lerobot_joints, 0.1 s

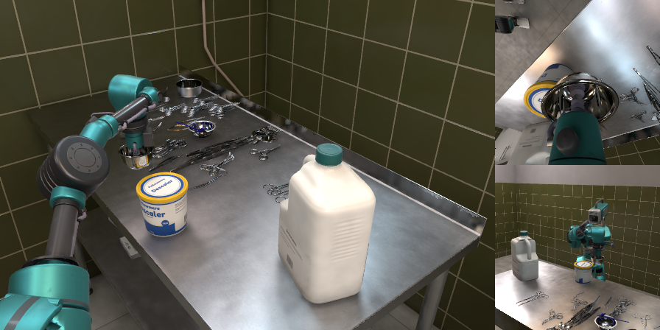R joints 148 -17 134 41 47 91 -123, 623 -111 128, 1 1 -100, 95 32 1, 0. Torso joints 361. Camera -261 -491 672, 86 12 -50, 13 -99 0
{"j1.pos": 148.2, "j2.pos": -16.9, "j3.pos": 133.6, "j4.pos": 41.4, "j5.pos": 47.4, "j6.pos": 90.8, "j7.pos": -122.7, "grip.pos": 0, "t1.pos": 361.0}

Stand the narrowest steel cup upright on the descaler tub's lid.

{"j1.pos": 155.2, "j2.pos": -18.6, "j3.pos": 134.1, "j4.pos": 54.9, "j5.pos": 45.2, "j6.pos": 88.2, "j7.pos": -131.2, "grip.pos": 0, "t1.pos": 361.1}
